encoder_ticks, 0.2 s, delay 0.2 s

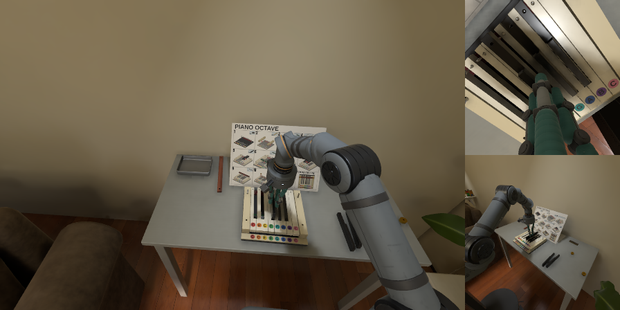R joints 65 -89 52 72 -18 64 7, 553 47 85, 2 0 -100, 0 -100 0, 18. Torso joints 738. Base. Camera 24 176 799, 74 6 -67, 8 -100 0
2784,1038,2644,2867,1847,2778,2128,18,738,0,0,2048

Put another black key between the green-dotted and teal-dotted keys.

2788,1035,2657,2868,1853,2759,2133,11,738,0,0,2048
